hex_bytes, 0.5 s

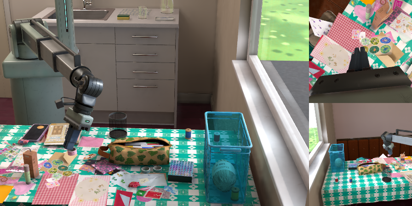R -295 711 1321, -37 89 -28, -66 -3 75, 3. Camera 828, 0 39 92, 100 0 0

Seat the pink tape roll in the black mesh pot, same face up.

5649565AD8B971C3D1F23
